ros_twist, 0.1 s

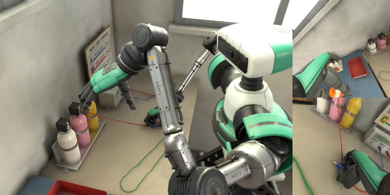R 352 -322 -3, 3 20 -98, 99 -15 0, 4, tips 18 35 107, 18 66 106, 6 43 75, -10 41 66, -21 39 59. L 460 205 569, 0 0 -100, -100 0 0, 96, tips 15 12 123, 21 -106 124, 4 -106 125, -13 -107 122, -28 -104 102. Base. Camera 338 723 989, 4 -80 -60, -100 -5 0

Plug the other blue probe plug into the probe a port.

right_twist: {linear: {x: 0.001, y: 0.000, z: 0.010}, angular: {x: 0.00, y: 0.00, z: 0.00}}
right_gripper: {position: 0.010}
right_thumb: {thumb_x: 0.000, thumb_y: -0.029, thumb_z: 0.000}
right_index: {index_x: 0.000, index_y: 0.010, index_z: -0.001}
right_middle: {middle_x: 0.000, middle_y: 0.000, middle_z: 0.000}
right_ring: {ring_x: 0.000, ring_y: 0.000, ring_z: 0.000}
right_little: {little_x: 0.000, little_y: 0.000, little_z: 0.000}
left_twist: {linear: {x: 0.000, y: 0.000, z: 0.000}, angular: {x: 0.00, y: 0.00, z: 0.00}}
left_gripper: {position: 0.096}
left_thumb: {thumb_x: 0.000, thumb_y: 0.000, thumb_z: 0.000}
left_index: {index_x: 0.000, index_y: 0.000, index_z: 0.000}
left_middle: {middle_x: 0.000, middle_y: 0.000, middle_z: 0.000}
left_ring: {ring_x: 0.000, ring_y: 0.000, ring_z: 0.000}
left_little: {little_x: 0.000, little_y: 0.000, little_z: 0.000}
cmd_vel: {linear: {x: 0.000, y: 0.000}, angular: {z: 0.00}}
